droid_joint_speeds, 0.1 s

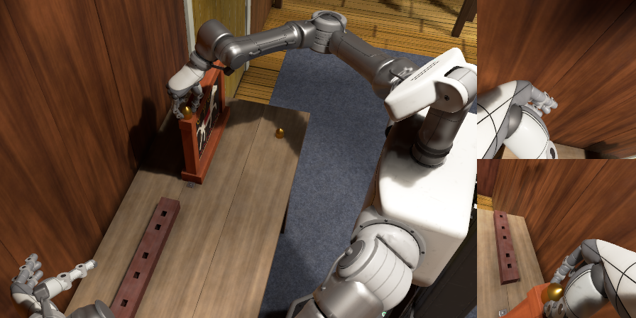R joints 62 55 -49 108 77 -65 9, 676 -153 312, 0 0 -100, 61 79 0, 13, tips 15 30 134, 21 70 135, 7 49 68, -11 47 60. L joints 31 52 27 104 86 -94 71, 619 436 487, 12 -91 -40, -92 -25 29, 104, tips 9 10 133, 25 -112 135, 7 -113 135, -11 -113 131. Torso joints 798. Base. Camera 155 692 1305, 25 -58 -78, -92 -39 0

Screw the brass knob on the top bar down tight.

[-0.07, 0.01, -0.10, 0.30, -0.86, -0.15, 1.40, 1.00, 0.000, 0.000, 0.000, 0.000, 0.000, 0.000, 0.000, 0.000, 0.000, 0.000, 0.000, 0.000, 0.00, 0.00, 0.00, 0.00, 0.00, 0.00, 0.00, 0.00, 0.000, 0.000, 0.000, 0.000, 0.000, 0.000, 0.000, 0.000, 0.000, 0.000, 0.000, 0.000, 0.000, 0.000, 0.000, 0.00]
